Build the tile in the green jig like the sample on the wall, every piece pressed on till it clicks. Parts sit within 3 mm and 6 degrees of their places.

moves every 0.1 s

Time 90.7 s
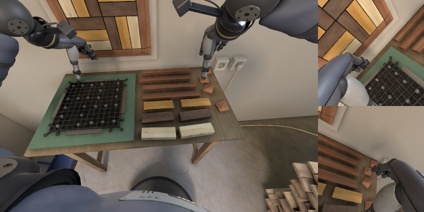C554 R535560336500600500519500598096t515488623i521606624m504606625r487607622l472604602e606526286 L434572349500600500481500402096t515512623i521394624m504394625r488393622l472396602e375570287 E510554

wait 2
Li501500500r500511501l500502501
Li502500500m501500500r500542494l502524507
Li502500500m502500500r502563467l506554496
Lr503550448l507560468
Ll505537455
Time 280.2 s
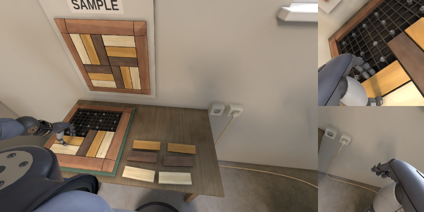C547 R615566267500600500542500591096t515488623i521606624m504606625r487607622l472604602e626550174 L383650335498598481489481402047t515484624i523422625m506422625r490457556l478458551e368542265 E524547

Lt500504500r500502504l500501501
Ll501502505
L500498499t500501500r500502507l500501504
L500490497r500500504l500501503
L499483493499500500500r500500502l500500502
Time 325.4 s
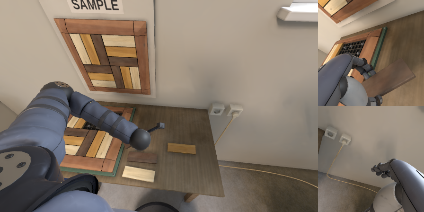C547 R615565267500600500542500591096t515488623i521606624m504606625r487607622l472604602e626550174 L467645333494600508557510419041t515482624i524427626m506426625r490458556l478458551e414571329 E524547

L453500523502483501500e466487483
L453499523502483502500e469487483
L452500523502483502500
L452500522502483502500
L452500522501483502500
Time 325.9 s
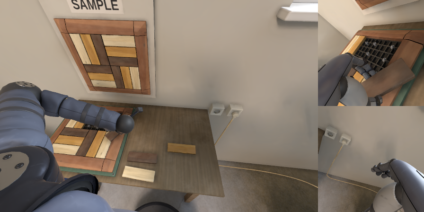C547 R615565267500600500542500591096t515488623i521606624m504606625r487607622l472604602e626550174 L442646346489599509580514441041t515482624i524427626m506426625r490458556l478458551e397564320 E524547

L453499523501484502500
L453500523501484502500
L453500523502483503500e489491491
L452500523501483503500
L454499523501483502500
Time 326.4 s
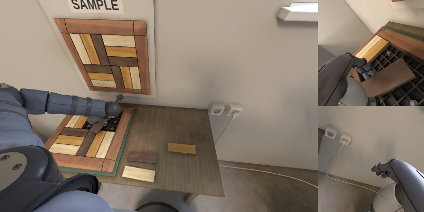C547 R615565267500600500542500591096t515488623i521606624m504606625r487607622l472604602e626550174 L416645359483598506593518469041t515482624i524427626m506426625r490458556l478458551e390560314 E524547

L456500521501484502500
L465499517501488502500
L476499511500492502500
L488499506500496501500
L497500502
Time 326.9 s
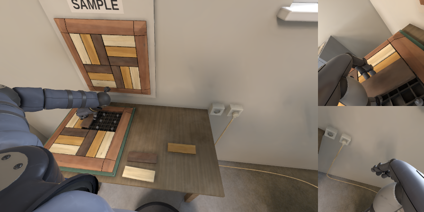C547 R615565267500600500542500591096t515488623i521606624m504606625r487607622l472604602e626550174 L399645367479598503597521488041t515482624i524427626m506426625r490458556l478458551e389560313 E524547

hold
hold
hold
hold
L500504500502500500500
L500509500503499500500
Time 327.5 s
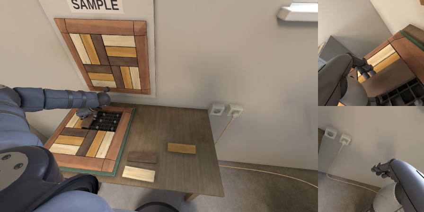C547 R615565267500600500542500591096t515488623i521606624m504606625r487607622l472604602e626550174 L399646367479598504597521488041t515482624i524427626m506426625r490458556l478458551e389560313 E524547

L500510499
L500508500
L500506500
L500504500t502477495i499512497m500510497r500499500
L500502500t500492499i499504499m500504499
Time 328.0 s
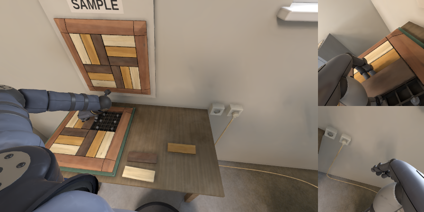C547 R615565267500600500542500591096t515488623i521606624m504606625r487607622l472604602e626550174 L399650367479598506597521490041t515482624i524427626m506426625r490458556l478458551e390562314 E524547

Lt500501500i500499500m500499500r500501500
Lt500502500i500498500m500498500r500501500
Lt500503500i500497500m500497500
Lt500504500i500496500m500496500
Lt500505500i500495500m500496500r500500503l500502504
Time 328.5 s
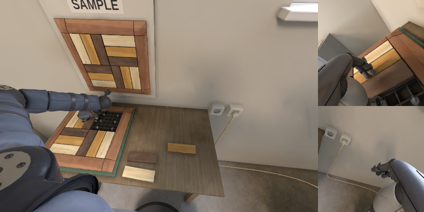C547 R615565267500600500542500591096t515488623i521606624m504606625r487607622l472604602e626550174 L399650367479598506597521490047t515485624i524423626m506422625r490458556l478458551e390562314 E524547

Li500497500r500501504l500501503
Lr500501507l501502505
Ll500500503
L500499500r500500504l500500503
L497491501l500500502
